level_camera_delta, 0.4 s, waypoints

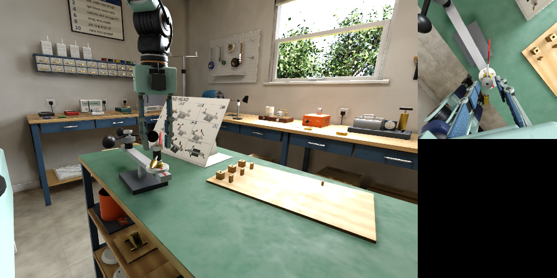R -133 128 508, -1 100 -1, 91 1 42, 44. Base. Camera 294, 1 23 97, 100 -2 0

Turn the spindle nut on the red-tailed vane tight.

R509449498500479500500 B500500500
